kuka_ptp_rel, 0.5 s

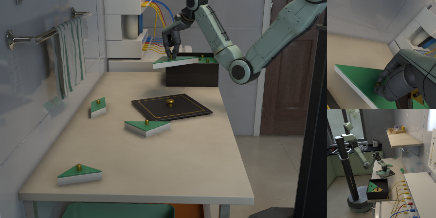R joints 70 33 109 -4 -105 5, 302 -575 981, 1 0 -100, 24 -97 0, 1, tips 20 41 149, 22 67 151, 8 54 76, -13 52 67. Torso joints 572. Base. Camera 1129 875 1332, -45 -83 -34, -88 48 0

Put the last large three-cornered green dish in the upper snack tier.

PTP_REL {A1 8.88, A2 2.90, A3 -6.03, A4 -9.31, A5 1.45, A6 10.80}
GRIP(0.0)
